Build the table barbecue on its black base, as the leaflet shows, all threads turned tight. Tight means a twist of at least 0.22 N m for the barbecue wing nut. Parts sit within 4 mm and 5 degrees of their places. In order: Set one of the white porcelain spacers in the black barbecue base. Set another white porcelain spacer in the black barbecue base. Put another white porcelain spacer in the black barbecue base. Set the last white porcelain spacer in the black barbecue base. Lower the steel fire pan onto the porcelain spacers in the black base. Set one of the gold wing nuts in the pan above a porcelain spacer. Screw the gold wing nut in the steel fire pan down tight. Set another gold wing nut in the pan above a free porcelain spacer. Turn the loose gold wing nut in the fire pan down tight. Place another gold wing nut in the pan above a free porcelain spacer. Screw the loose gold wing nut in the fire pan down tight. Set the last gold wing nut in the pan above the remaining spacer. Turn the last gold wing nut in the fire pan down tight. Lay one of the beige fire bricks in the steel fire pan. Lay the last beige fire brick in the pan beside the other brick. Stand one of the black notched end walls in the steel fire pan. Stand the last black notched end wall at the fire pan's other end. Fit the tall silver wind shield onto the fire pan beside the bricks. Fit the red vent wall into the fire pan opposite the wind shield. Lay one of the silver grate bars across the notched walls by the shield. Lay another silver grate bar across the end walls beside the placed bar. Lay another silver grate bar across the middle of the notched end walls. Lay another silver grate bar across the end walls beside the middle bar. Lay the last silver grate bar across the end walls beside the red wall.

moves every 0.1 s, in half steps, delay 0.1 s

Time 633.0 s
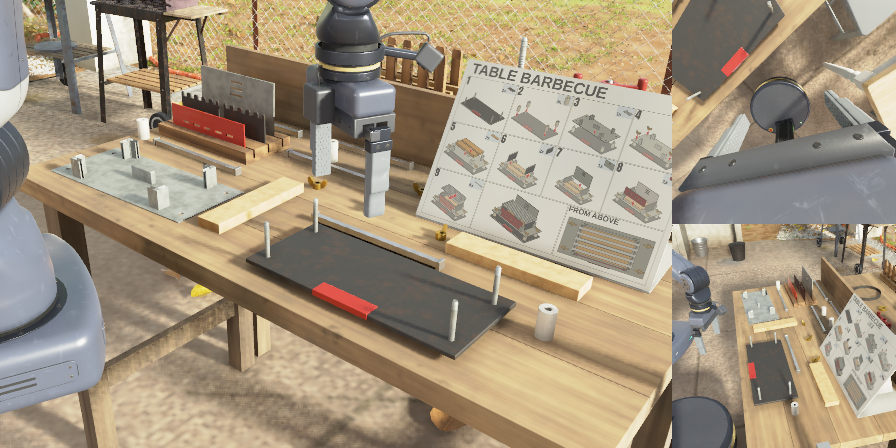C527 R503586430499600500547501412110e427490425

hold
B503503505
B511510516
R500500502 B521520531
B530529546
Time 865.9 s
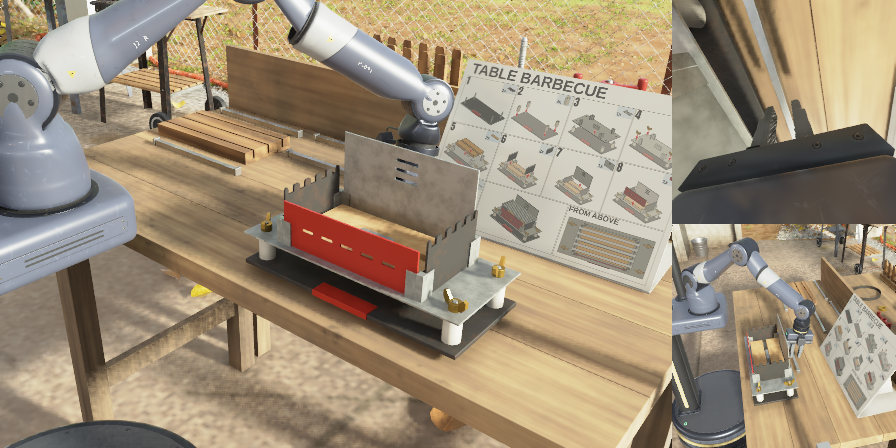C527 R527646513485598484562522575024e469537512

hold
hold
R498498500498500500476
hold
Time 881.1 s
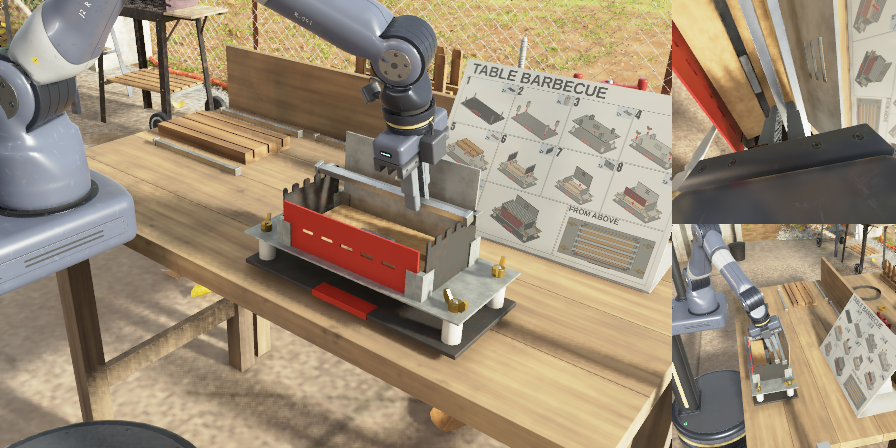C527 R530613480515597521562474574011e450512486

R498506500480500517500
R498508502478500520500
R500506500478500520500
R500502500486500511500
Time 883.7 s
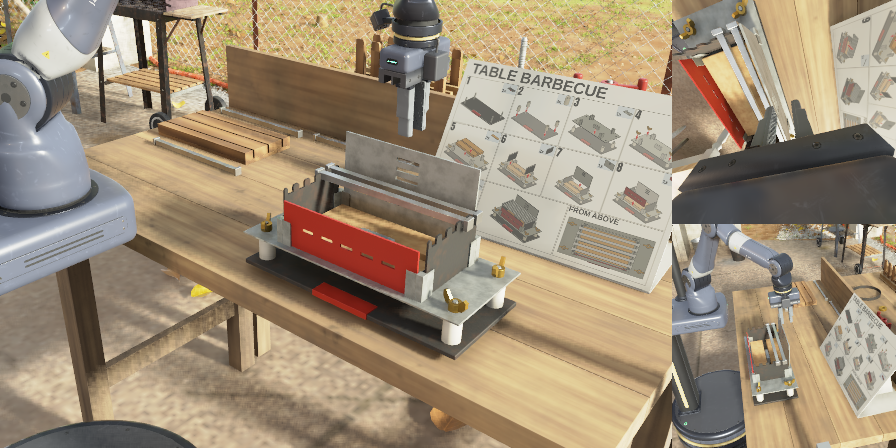C527 R528594502501600504563496577024e446508502

R492530625507500493500
R494532623507500493500
R492534623507500495500
R493536621507500495500
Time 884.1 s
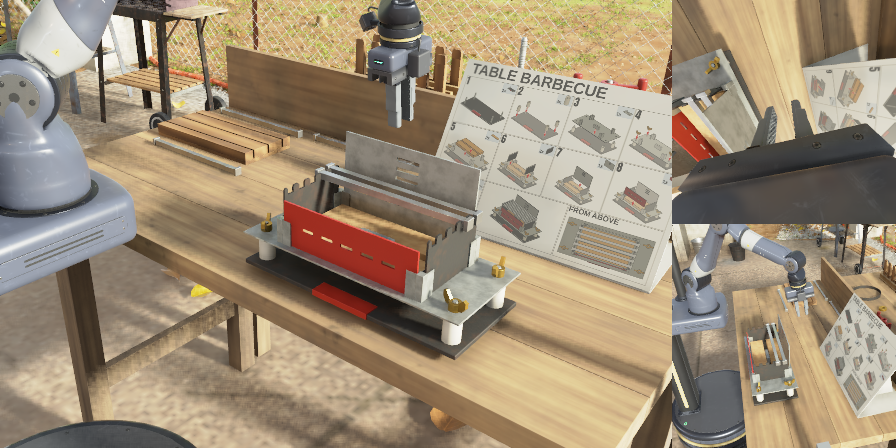C527 R527600530506599509563490577024e446508513

R493538621507500495500
R495540621507500493500
R493542619507500493500
R494544617507500495500
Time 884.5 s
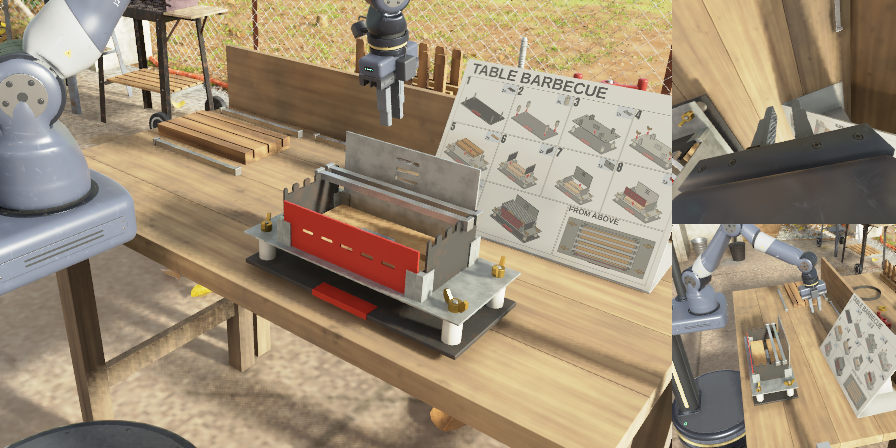C527 R525609561510599514563483576024e448513525

R493546619507500495500
R493548619507500495500
R494550613507500495500
R495552609507500493500
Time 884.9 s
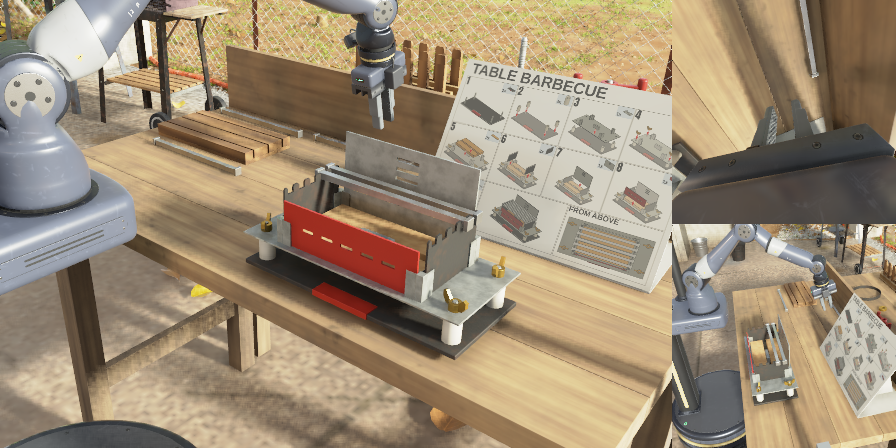C527 R523620587513597518562478575024e451523538

R494556605
R495556591505500495500
R498550561
R500538531
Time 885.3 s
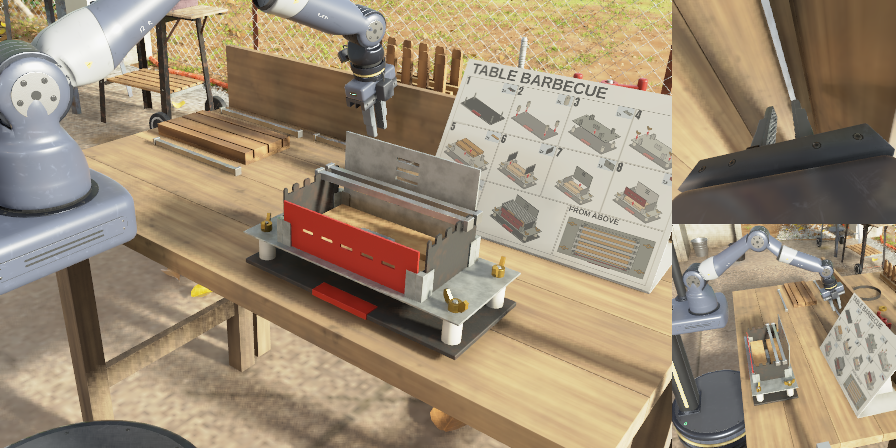C527 R522631608516596521562474574024e452537551

R500520508
R500504500
hold
hold
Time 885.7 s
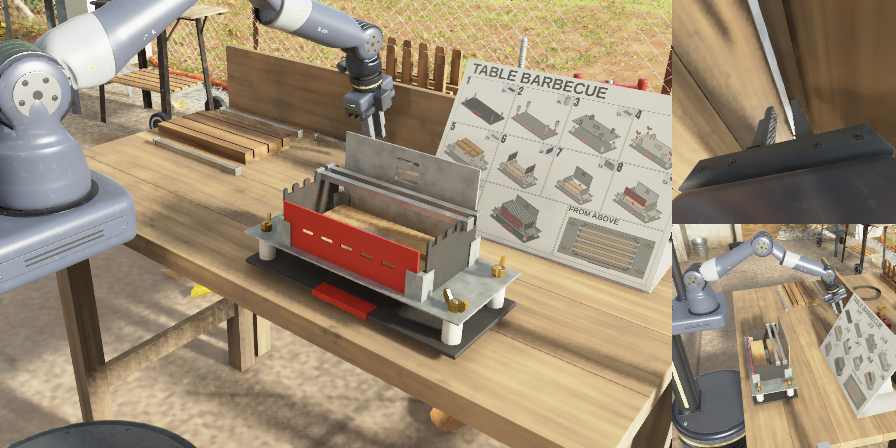C527 R522638615517596522561472574024e453542554

hold
hold
R501498496
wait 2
R498498498
hold
R500502498
R504520503502500498500
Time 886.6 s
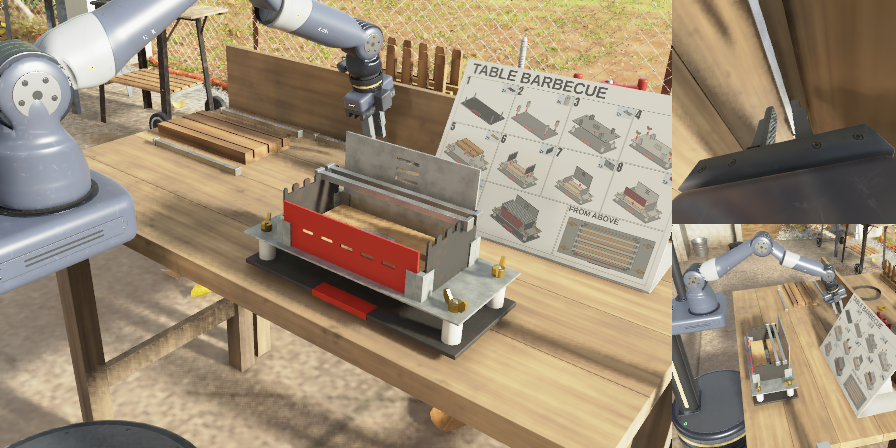C527 R522638614517596522561472574024e453542554

R509540508
R510548510
R506542509
R503522505
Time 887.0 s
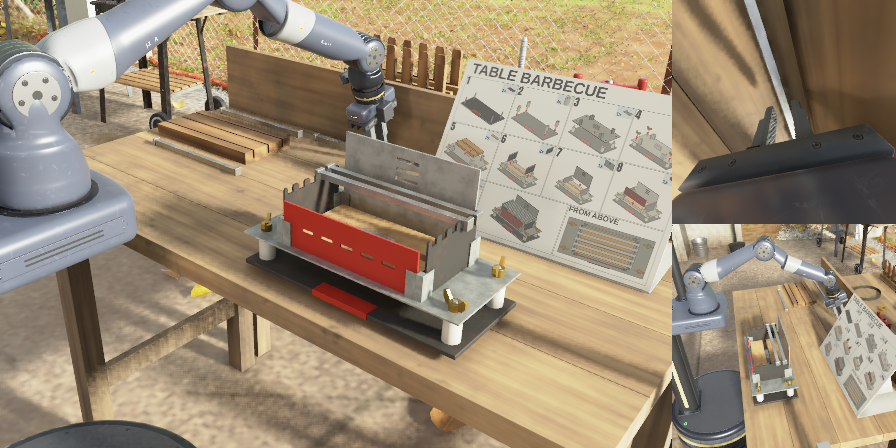C527 R524644615518596523561471574024e455548555

hold
hold
R498498498500500500476
hold
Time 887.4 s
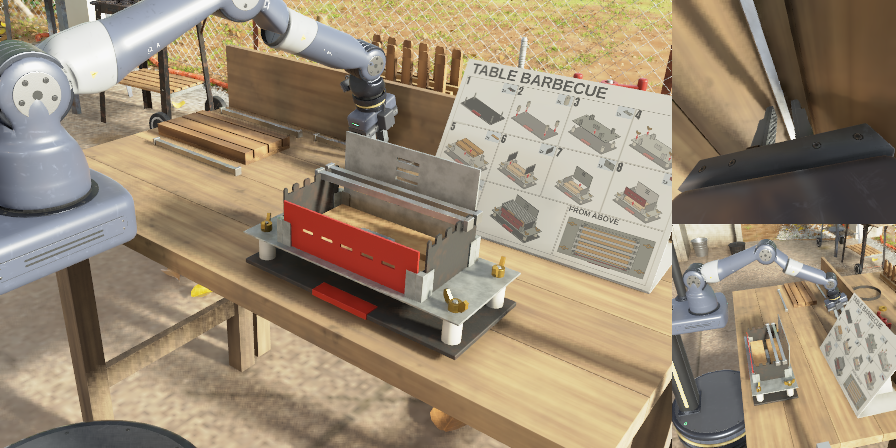C527 R524649617518596523561471574024e456551556

hold
hold
hold
hold
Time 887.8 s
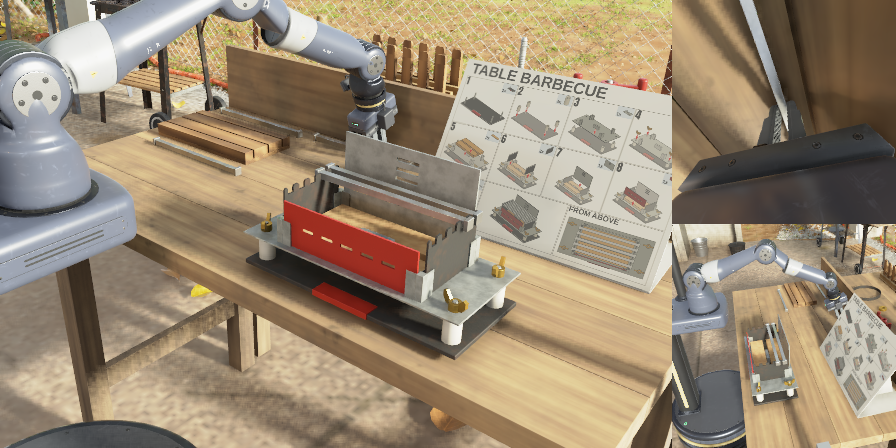C527 R524649616518596523561471574012e456551556

R499476496
R496448487
R497428473
R498418457
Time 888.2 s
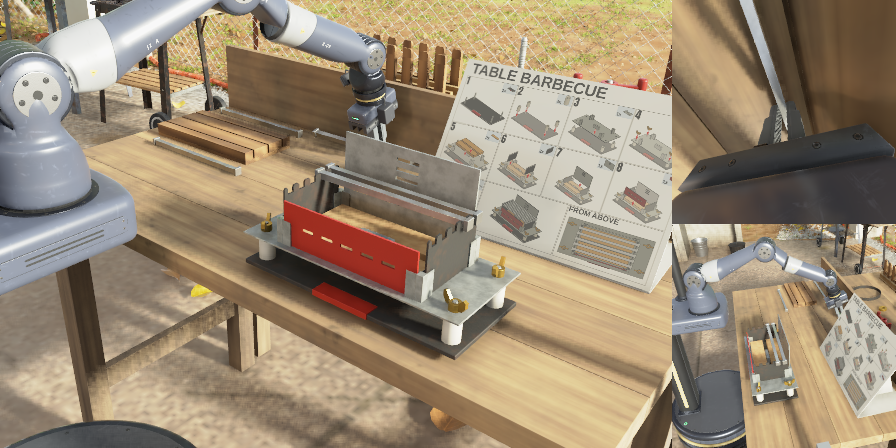C527 R524644615518596523561471574011e455547555

R500414437
R499416420
R498420406
R498428398
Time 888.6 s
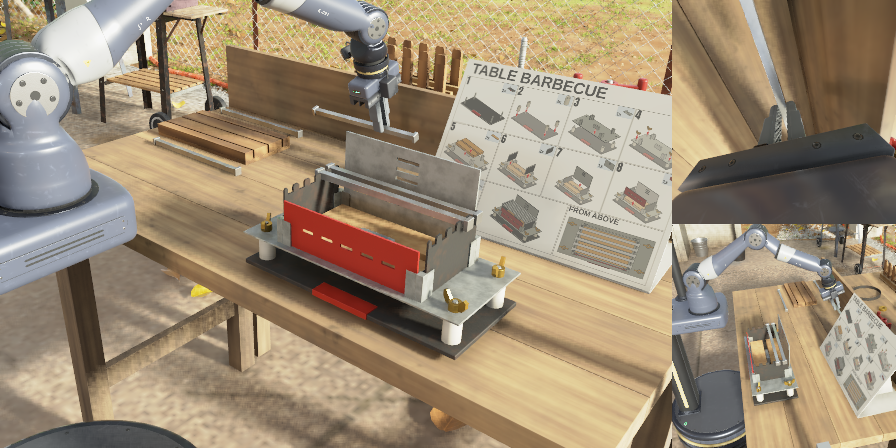C527 R524628605518596523561471574011e452530546

R498436394500500502500
R499440390
R500446386
R500448384
